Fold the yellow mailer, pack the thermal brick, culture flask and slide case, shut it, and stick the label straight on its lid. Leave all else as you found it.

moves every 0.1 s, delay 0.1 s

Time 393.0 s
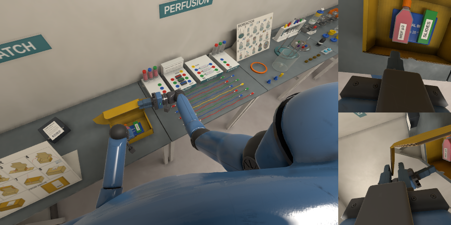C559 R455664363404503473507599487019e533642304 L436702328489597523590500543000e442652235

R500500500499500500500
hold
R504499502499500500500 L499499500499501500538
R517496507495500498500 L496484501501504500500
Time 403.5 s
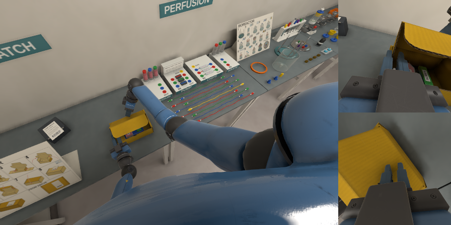C559 R435689363464591482503520598016e507630311 L419693330451508587587495550016e440650210

L509497482499502501500
R501504498 L512494478494502499500
R501504498 L513489479487502496500
L515486481483502493500
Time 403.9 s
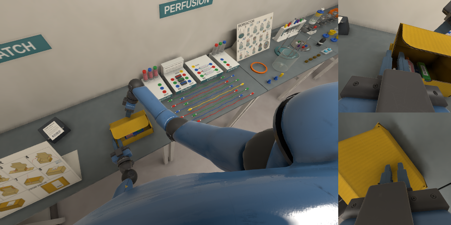C559 R435690362463591482503520598016e507630311 L423692324453511587588496548016e438648203

R501504499 L516485484481502492500
L516485487480502491500
L516485489480502491500
L517484492480502491500
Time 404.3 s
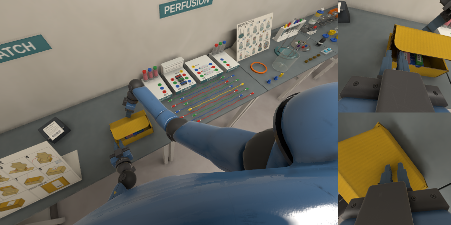C559 R435690362463591482503520598016e507630311 L429685317458540581589499546016e432644194

L521480502476501489500
L525476513473501487500
L529481522473503483500
L530489529476505480500
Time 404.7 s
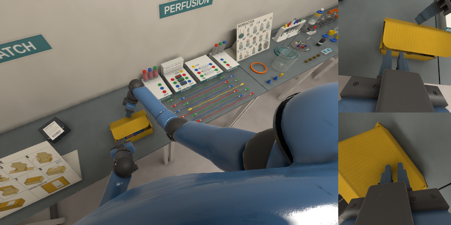C559 R435690362464591482503520598016e507630311 L439676317469572562590500544016e436648205

L524498529483506481500
L516505524489505484500
L508505514495503490500
L502501505499501496500
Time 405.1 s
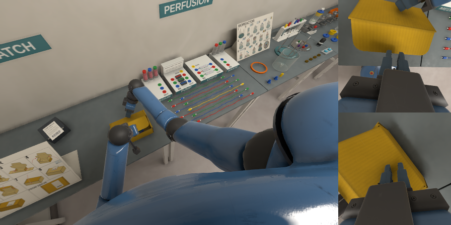C559 R435690362463591482503521598016e507630310 L449675328496591542591487538016e442652230

L500500500
hold
L500501501
R500502501500499500500 L500510504500499500500
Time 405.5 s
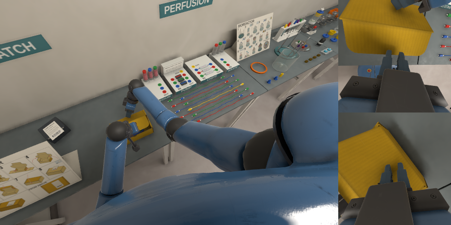C559 R435690362463591482503520598016e507630311 L450675329500591541591484537016e443652232

R499502503 L499520508500498500500
R499502503501499500500 L498523508500498500500
R500503501 L497519507
R501503499 L498517505
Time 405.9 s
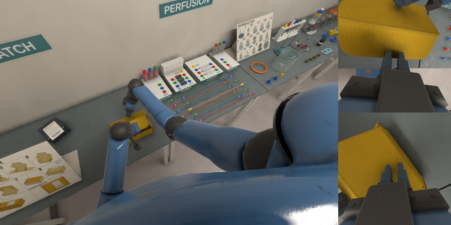C559 R435690363464591482501520598016e506629312 L450682332499591541591484539016e443652232

R502503498 L498517504
R502504497 L498518504
R502505497 L498519504
R502506497 L498519504
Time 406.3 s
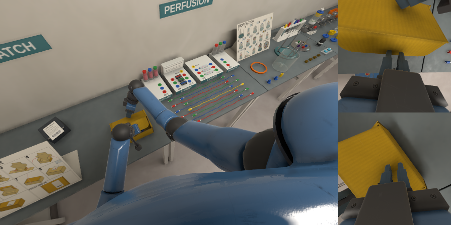C559 R435691362463591482501520598016e507630311 L449689334499591541590484539016e443652232

R502507496 L499518503
R503509496 L499517501
R503510496 L500516500
R502510497500500499500 L500510501
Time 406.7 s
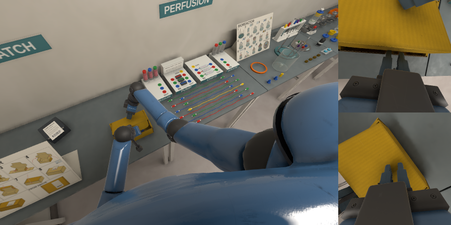C559 R436694361463591482501520598016e508631310 L448697334499591540590484540016e443652232

R502510497 L500503500
R502509498 L502495490
R502509498 L505488476
R501510499 L503484472
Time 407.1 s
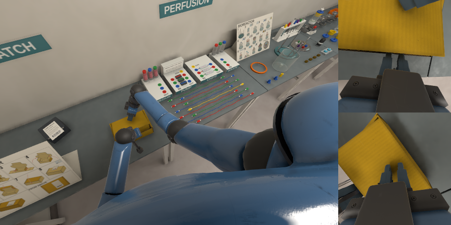C559 R437697359464591482501520598016e508632309 L449699332499591541590484540016e442652229

R501511499 L499482475
R501511499 L498487485
R501512499
R501511500
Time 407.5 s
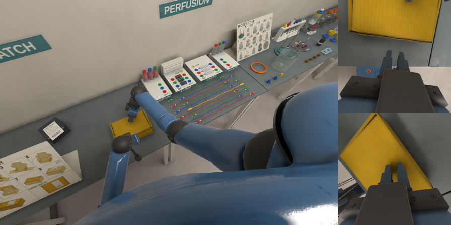C559 R437700360464591482501519598016e508632309 L449693323498591541590484539016e441652220

R501509500
R501509499
hold
hold
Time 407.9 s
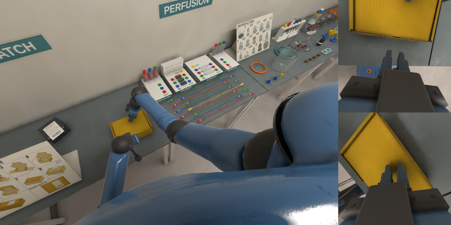C559 R437700360463591483501519598015e507632310 L449693323498591541590484539016e441652221

hold
hold
L499500502
L499501503
hold
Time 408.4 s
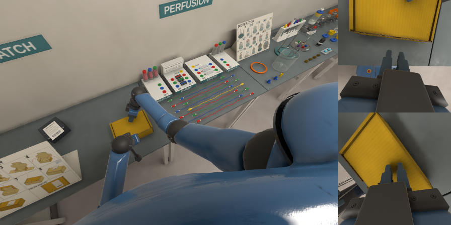C559 R437700360464592483501519598015e508632310 L449692323498591541590484539016e441652221

L499501502
hold
hold
R502491500 L481501504504491501518
R507475502500498499513 L462502507508481501500
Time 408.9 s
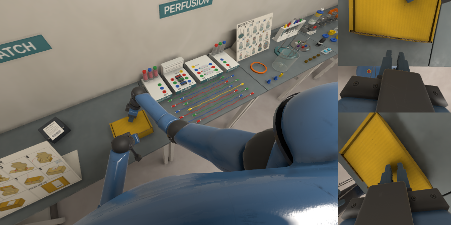C559 R437700360464592483501519598015e508632310 L449693323498591541590484539016e441652221

R526474512505488498500 L449502507511473499500
R548485519510478495500 L442502506513467498500
R559493523512474494500 L439502506514464497500
R558499523512474494500 L439502507514464496500
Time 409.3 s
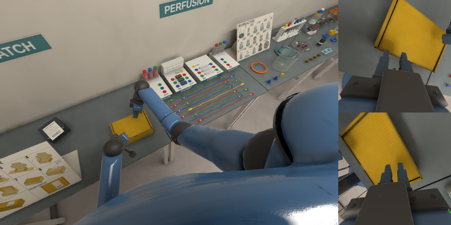C559 R449692363470594484485512598016e513635308 L429694325482584550569475567033e443651216

R545501519510479495500 L438503507514465495500
R529501513506486497500 L437504507514466496500
R514500507503493498500 L436505506514468497500
L437505505514469498500
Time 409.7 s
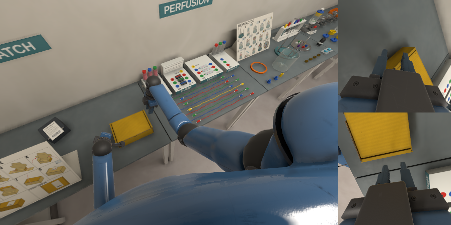C559 R468692371481598490456500590028e519637308 L401695329460576552526455586034e444652221

R500500500 L437505503514468500500
L438504503514467501500
L438504503515466501500
L439505503515466501500
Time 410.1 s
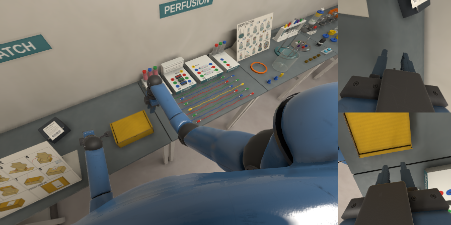C559 R469692372482598491454500589028e520637308 L374698331439567543485437576034e441652232

L440505502515469501500
L442505502514473501500
L453504501511481501500
L466503501507489501500
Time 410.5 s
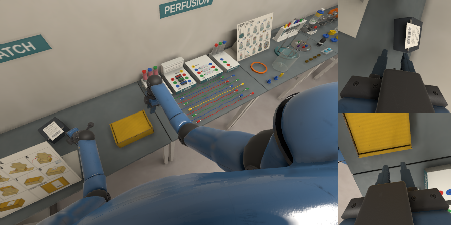C559 R469692372482598491454500589028e519637308 L348700332423559524456423547034e431649249

L483502500503495500500
L495499500
L500499500
hold
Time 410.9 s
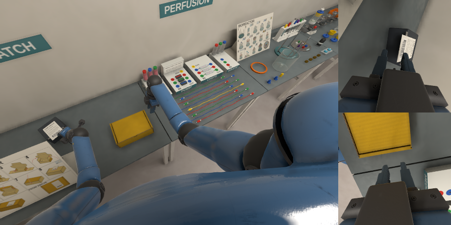C559 R469692372482598491454500589028e520637308 L339701332420557519452420538034e427647255

L498500501
L489500503
L479499504500500501500
L476499505
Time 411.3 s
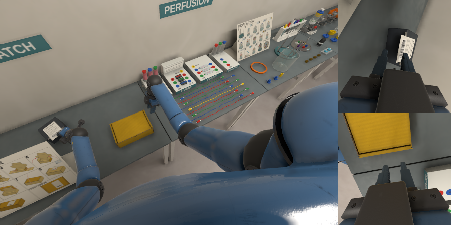C559 R469692372482598491454500589028e519637308 L337701333420557520453420538034e425646256

L478499505501500500466
L486495504
L494492502
L497492502
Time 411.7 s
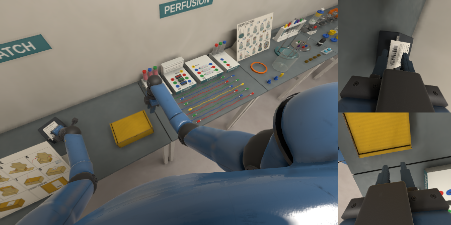C559 R469692372482598491454500589028e520637308 L328700335420557520453420537027e420643261

hold
hold
L500502500
L500502500
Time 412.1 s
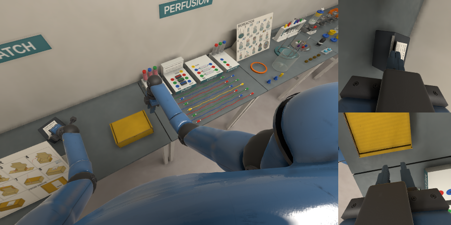C559 R469692372482598491454500589028e519637308 L327698335420556520453420537000e419643261

R500500500 L501500500
L504489497
L507475494
L508467494
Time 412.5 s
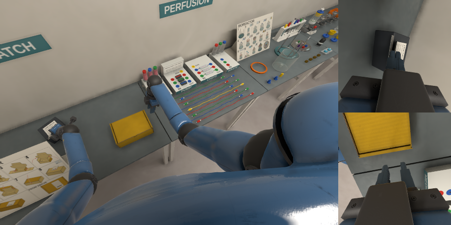C559 R469692372482598491454500589028e520637308 L328696335420556520453420537000e421644260

L508466494
L506468496
L503473498
L501485499
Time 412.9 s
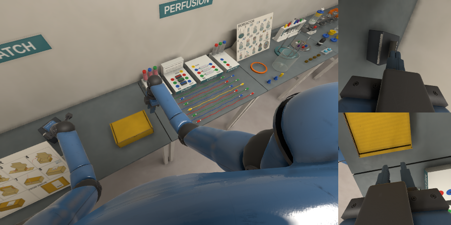C559 R469692372482598491454500589028e519637308 L331682333420556520453420537000e424646256

L500496499
hold
hold
hold
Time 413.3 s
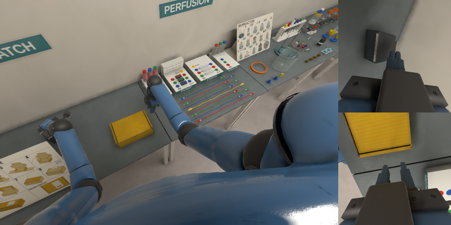C559 R469692372482598491454500589028e520637308 L332678332420556520453420537000e424646255

hold
L500499499
hold
L500499499
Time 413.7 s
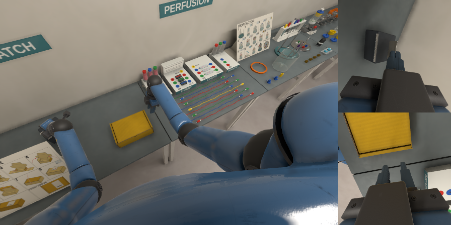C559 R469692372482598491454500589028e519637308 L331678332420556520453420537000e424646255

hold
hold
hold
L510500501
L521500503500502500500
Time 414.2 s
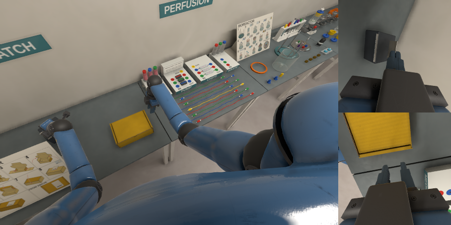C559 R469692372482598491454500589028e519637308 L332677332420556520453420537000e424646255

L535500505500504500500
L546499506500505500500
L553499508500506501500
L557500508500506500500
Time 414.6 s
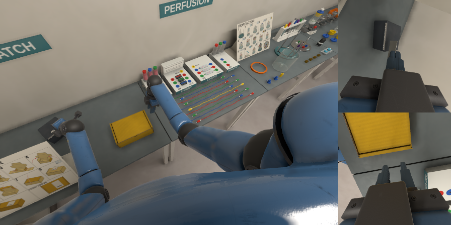C559 R469692372482598491454500589028e519637308 L349677334421556525455420540000e431649250

L558500508500506500500
L556500509500506500500
L556500509500507500500
L558501509500507500500
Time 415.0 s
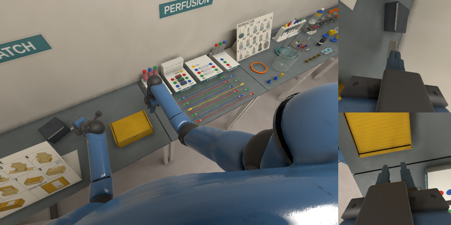C559 R469692372482598491454500589028e519637308 L374677338424556532460420544000e438651243

L558500508500506500500
L557500508500506500500
L557500509500506499500
L558500509500507499500
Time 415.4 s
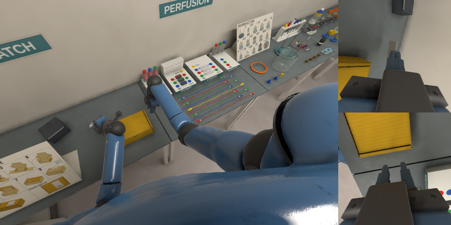C559 R469692372482598491454500589028e519637308 L399678341427556539464420548000e442652239

L558500509500507500500
L558501509500506500500
L557500509500506500500
L554500508499506499500
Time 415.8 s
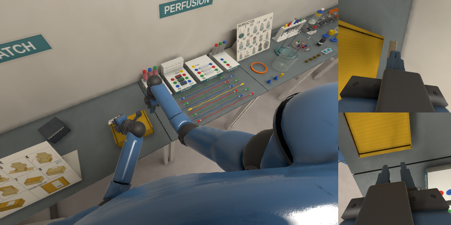C559 R469692372482598491454500589028e519637308 L425678345431556546469419551000e445651240

L541500506500505499500
L528500505500503500500
L519500503500502500500
L513500502
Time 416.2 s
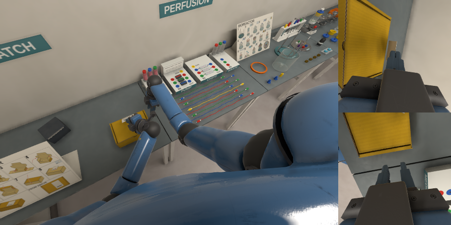C559 R469692372482598491454500589028e519637308 L441678347434556550472420553000e448651244

L507500502500501499500
hold
hold
hold
L499512499
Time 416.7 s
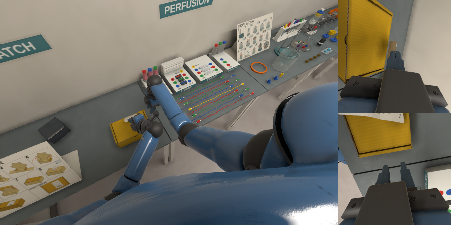C559 R469692372482598491454500589028e519637308 L444678347435556551472420553000e449650245

L499523498500501500500
L501523495
R498500499 L504517491
R488501494499500502500 L505516490
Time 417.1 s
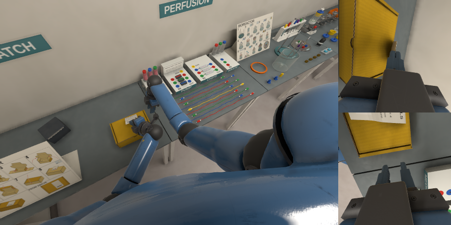C559 R469692372482598491454500589028e519637308 L444685347435556551473420553000e449651243

R476501487498500504500 L505517491
R463502480498500506500 L504516493
R454503476497500507500 L502516494
R453504475496500507500 L501515496
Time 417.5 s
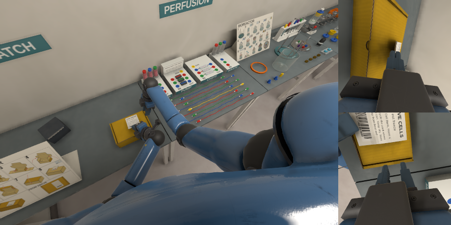C559 R459692367477597489454500589028e516637306 L446692343435556552473420553000e448651241

R456504477496500507500 L501514498
R468509483497500505500 L501508499
R482513490499500503500
R492516496500500502500
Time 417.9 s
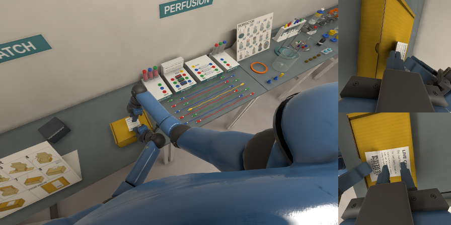C559 R441695357468593483454500589028e511635305 L446698342435556552473420553000e449651241

R498517499 L500501500499500499512
R500510500
hold
hold
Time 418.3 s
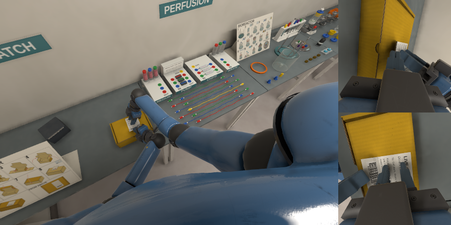C559 R438701356466593483454499589027e509634306 L446698342435556552474420554000e448651241

hold
hold
R501504500
hold
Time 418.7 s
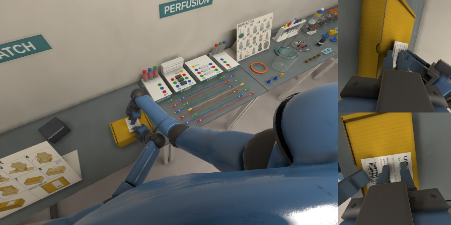C559 R439701356466593484454499589027e509635306 L446698342435556552473420554012e449651241

hold
L501499499
L502498498
L505497491
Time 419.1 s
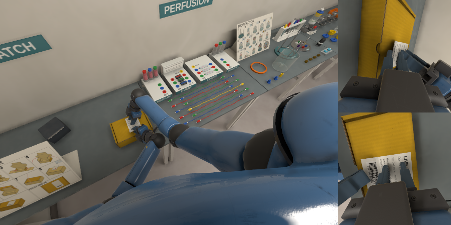C559 R438701357466593484454499589027e509635306 L446698342436557551473420554012e448651241

L507494482
L500491475
R501502499 L490489473
R504496495 L485490478
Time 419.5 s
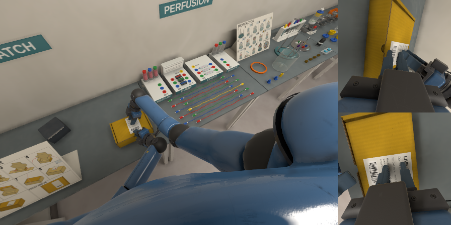C559 R438701356466593484454499589027e509635306 L448695334436557552473420554012e446652235

R507489489 L485492487
R510490482 L491496494
R512499477 L498498498
R509508483
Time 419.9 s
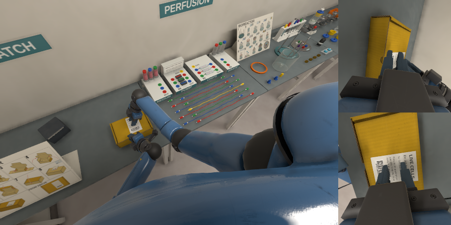C559 R441698352467593484454499589028e513639301 L443692327436557551473420554012e442652227

R504512494
R500509500
hold
hold
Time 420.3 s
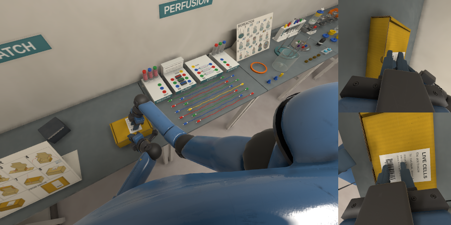C559 R443701347466593483454499589027e515641297 L442692327436557551473420554012e441652228

hold
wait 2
L499501501
hold
hold
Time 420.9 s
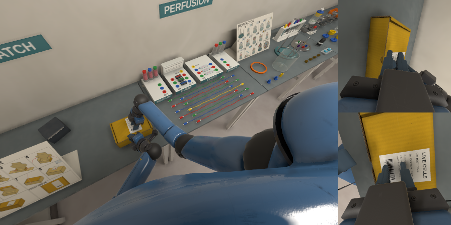C559 R443701348467593483454499589027e515641297 L442692328436557551473420554012e441652228

hold
R500504500
R499505500
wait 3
R500489500499500500529 L489494496500500500540
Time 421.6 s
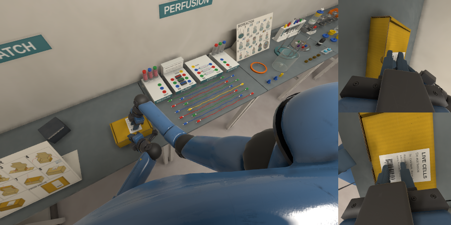C559 R443701348466593484454499589027e515641298 L442692328436557551473420554012e441652228

R505474501 L478488490500500500540
R521468504 L468487483500500500540
R539473505 L461489478500500500540
R551482506 L459491478501500501533
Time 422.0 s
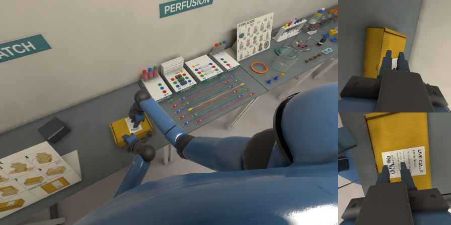C559 R448692348466593483454499589031e519642296 L434688323436557551473420554023e439652220

R556489508 L463492480
R556493509 L472494485
R551494509 L481497491
R538496506 L491499496
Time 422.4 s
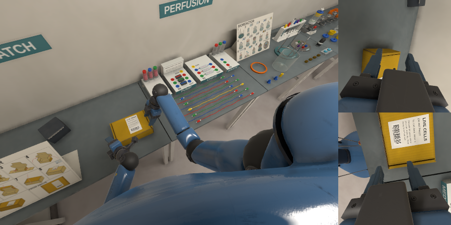C559 R470686352466593483454499589056e528646293 L418685315436556552473420553056e437649207

R525498504
R513499502
hold
hold
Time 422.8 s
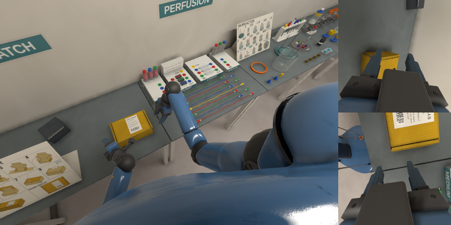C559 R482685353466593483454499589056e533647291 L416684314435556552473420553056e437649205

hold
hold
hold
hold
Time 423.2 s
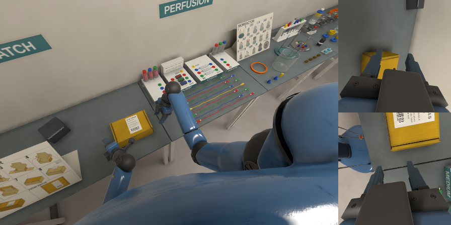C559 R483685353466593483454500589056e533647291 L416684314435556552473420553056e438649205

hold
hold
hold
hold
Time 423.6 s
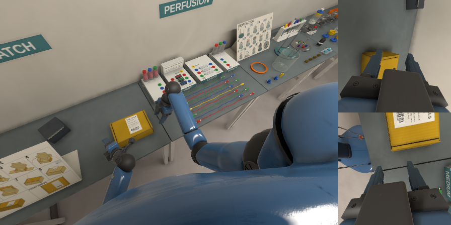C559 R483685353466593483454500589056e533647291 L416684314435556552473420553056e438649205

done
